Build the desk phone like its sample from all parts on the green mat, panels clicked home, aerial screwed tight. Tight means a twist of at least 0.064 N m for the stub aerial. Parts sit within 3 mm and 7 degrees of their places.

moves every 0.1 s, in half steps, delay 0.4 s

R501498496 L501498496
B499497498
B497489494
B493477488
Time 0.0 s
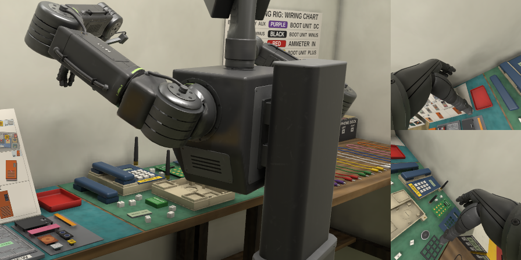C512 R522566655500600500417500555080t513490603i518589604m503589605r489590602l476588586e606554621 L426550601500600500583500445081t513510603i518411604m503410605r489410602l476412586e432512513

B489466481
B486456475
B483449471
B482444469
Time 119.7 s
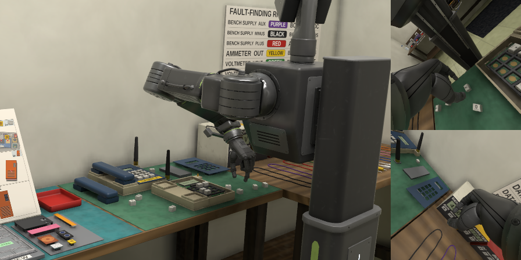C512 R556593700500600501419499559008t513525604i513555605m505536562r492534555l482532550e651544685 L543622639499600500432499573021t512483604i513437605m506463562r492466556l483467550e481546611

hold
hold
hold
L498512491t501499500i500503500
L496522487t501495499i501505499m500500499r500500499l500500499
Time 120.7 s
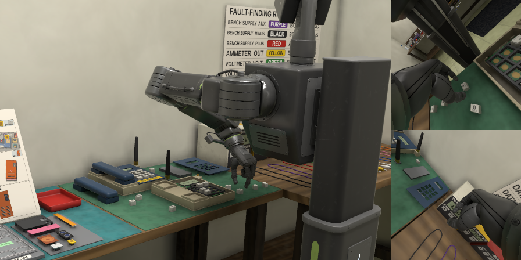C512 R556593700500600501419499559008t513525604i513555605m505536562r492534555l482532550e651545685 L543627638499600500432500573018t513482604i513440605m506463562r492466556l483467550e483550611

Lt500497501i500502501l500500501
Li500504500
Lt500496500i500504500
Lt500495500i500505500
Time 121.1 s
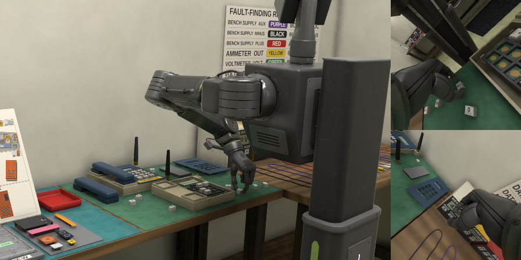C512 R556593700500600501419499559008t513525604i513555605m505536562r492534555l482532550e651545685 L543631637500600500432500573012t513478604i513444605m505463561r492466554l482467549e483552611

L498496498t500498500i500502500
L498478498t500495498i500505498m500500499r500500499l500500499
L497458495500498498500t500494498i501506498m500500497r500500497l500500498e492472497
L492444490500486498500t500492498i501507498
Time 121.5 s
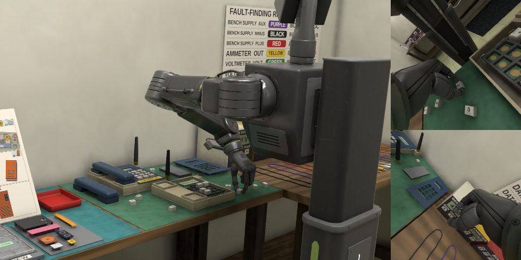C512 R556593700500600501419499559008t513525604i513555605m505536562r492534555l482532550e651545685 L543631637499600500432500573008t513475605i513447605m506463563r492466556l482467550e483553611

L484442485500470500500m500500497r500500497l501500498
L477456480500448500500m500500497l501500498
L472472476500430500500r500500498e431488432
L470488474500418498500
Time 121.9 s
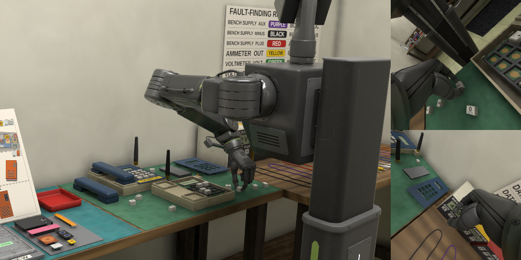C512 R556593700500600501419499559008t513525604i513555605m505536562r492534555l482532550e651545685 L543628637500600500432500573006t513474604i513448605m506463562r492466555l482467549e482551611

L470494474500414498500m500500498r499499498l500499499
L471498472500414498500
L470498474500414498500e456456431
L469498472498414500500e472438444
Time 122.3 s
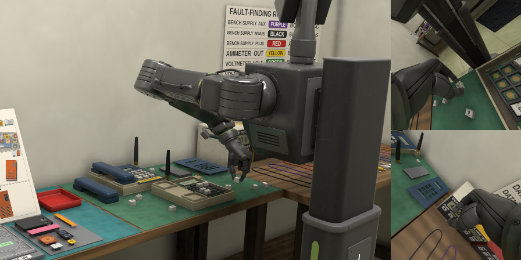C512 R556593700500600501419499559008t513525604i513555605m505536562r492534555l482532550e651544685 L540620635499600501416499555006t512474605i513448605m506463558r492466552l483467547e474545604

L468500474498416500500e489424461
L474500477500426500500e497426473
L477498481502438500500e512428490
L485496481500450498500e508450491
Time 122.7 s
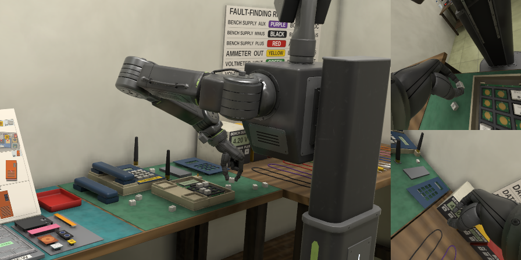C512 R556593700500600501419499559008t513525604i513555605m505536562r492534555l482532550e651544685 L535620631499600501400499508006t512474605i513448605m506463556r491466550l482466546e464541591

L488498479498452498500e472524452
L486502477498444498500e437602401
R499498496500500500500 L477508480500438500500
L474516485502452500500
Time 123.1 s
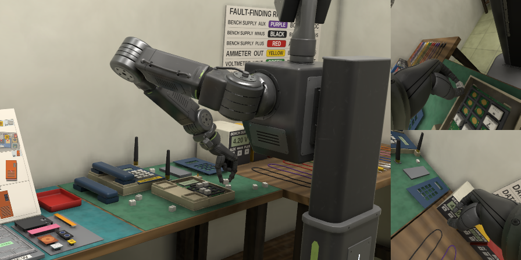C512 R556593700500600501419499559008t513525604i513555605m505536562r492534555l482532550e651544685 L530620628499600501407499464006t512474605i513448605m506463556r491466550l482466546e463529586

L483522491
L494518497502490500500
hold
hold
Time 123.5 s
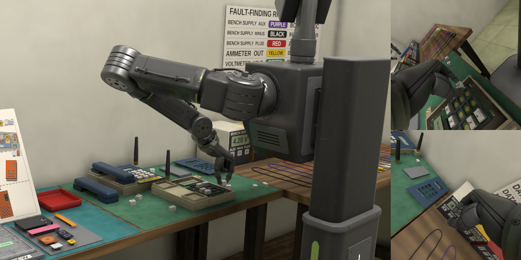C512 R556593700500600500419499559008t513525604i513555605m505536562r492534555l482532550e651544685 L528620624500600499421500439006t512474605i513448605m506463556r491466550l482466546e457538574

hold
hold
hold
hold
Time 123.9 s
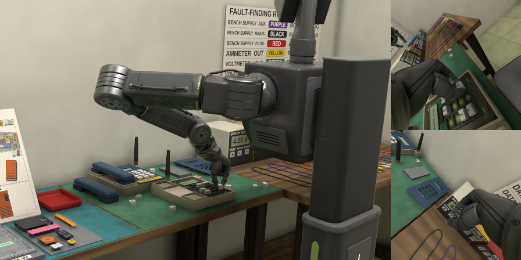C512 R556593700500600500419499559008t513525604i513555605m505536562r492534555l482532550e651544685 L525623623500600500429500429006t512474605i513448605m506463556r491466550l482466546e454546568

R503506484498490500500t500495500i500504500 L499500496
R506514467494476499500t500491500i500508500 L499502494
R511532441488458498500 L499506494
R515546421484444497500 L501508496t501495499i501505499l500500499
R519558408480434498500 L500508498t500498500i500502500l500500499
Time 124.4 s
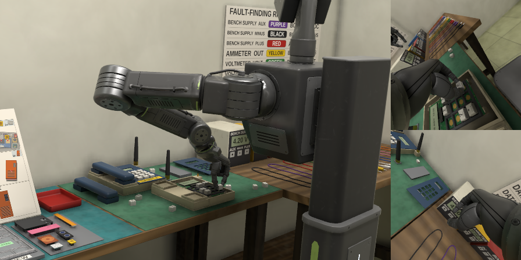C512 R556593700500600500419499559008t513525604i513555605m505536562r492534555l482532550e651544685 L525623623500600500429500429006t512474605i513448605m506463556r491466550l482466546e454547568

R520562402478430498500 L500504498t500501500i500499500l500500501
R521564400478428500500 Lt500501500l500500501
R519564400477426504500 Lt500502500i500498500
R519566400475426505500 Lt500502500i500498500
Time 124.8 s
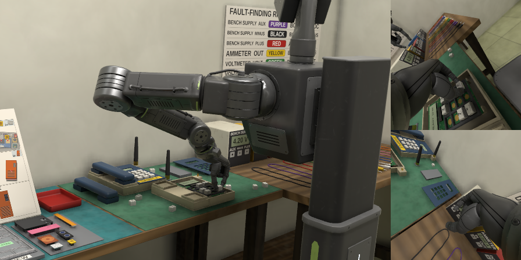C512 R557597692501600495409503542020t513516604i513562605m505536562r492534555l482532550e653546683 L525624623500600500429500429006t512474605i513448606m506463556r491466550l482466546e454547567

R518564402474430507500 L498496498t500503500i500497500
R516564415477440506500 L496478497m500500502r500500502l501500501
R512562433483452505500 L489458494500496500500m500499503l500500501
R508558457489470502500 L458448484500478500500l500500501
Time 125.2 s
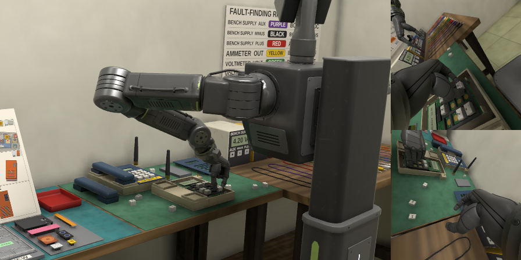C512 R561608676506599485400506502021t513516604i513563605m505536562r492534555l482532550e654548683 L525625623500600500429500429008t512476605i513446606m506463556r491466550l482466546e454548567

R506552477 L422450473500458500500m499500502r500500502l500500501
R502534488 L389458463500438500500m499500502l500500501
L370468457500428500500r500500502l500500501e502494336
L360474456500422500500m500500502r500500502l500500501e517508332
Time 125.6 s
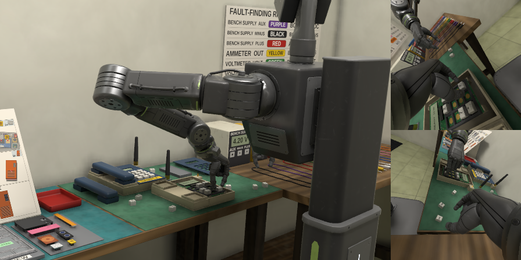C512 R564619662510596475406501466021t513516604i513563605m505536562r492534555l482532550e649549686 L525622623500600500429500429013t512478605i513444606m506463558r491466551l482466547e454545567

L356476455500420500500e531516343
L355476457498418502500e536522358
L355476457498418502500m500501501e541518379
L354476455498418502500e543512402
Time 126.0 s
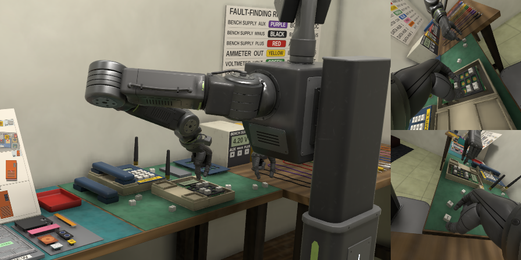C512 R565625659511596474408500460021t513516604i513563605m505536562r492534555l482532550e646551689 L509615618500600500453500412013t512478605i513443606m505462560r491466553l481466548e453542545

L356476455500420502500
L362478456500424502500
L373480460500430502500
L398484467500444502500
